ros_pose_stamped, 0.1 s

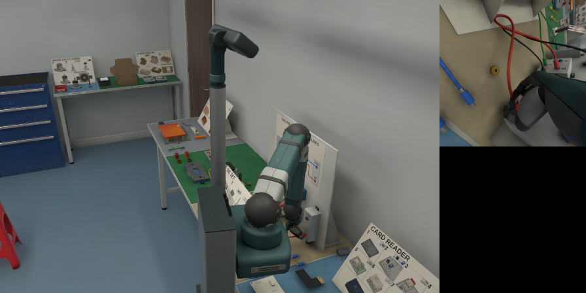R 347 347 908, 53 -18 -83, -19 93 -32, 0, tips 18 37 104, 20 53 107, 6 45 63. Base. Camera -226 -975 2063, 13 89 -44, 99 -15 0
pose: {position: {x: 0.3469, y: 0.3470, z: 0.9084}, orientation: {x: -0.135, y: 0.947, z: -0.133, w: 0.261}}
gripper: {position: 0.0000}
thumb: {thumb_x: 0.0183, thumb_y: 0.0374, thumb_z: 0.1044}
index: {index_x: 0.0195, index_y: 0.0531, index_z: 0.1065}
middle: {middle_x: 0.0065, middle_y: 0.0453, middle_z: 0.0625}
base: {forward: 0.0000, left: 0.0000, turn_left: 0.000}

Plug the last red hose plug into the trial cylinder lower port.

pose: {position: {x: 0.3499, y: 0.3493, z: 0.9105}, orientation: {x: -0.132, y: 0.946, z: -0.130, w: 0.265}}
thumb: {thumb_x: 0.0202, thumb_y: 0.0573, thumb_z: 0.0927}
index: {index_x: 0.0232, index_y: 0.0331, index_z: 0.0928}
middle: {middle_x: 0.0065, middle_y: 0.0445, middle_z: 0.0632}
base: {forward: 0.0001, left: 0.0000, turn_left: 0.000}
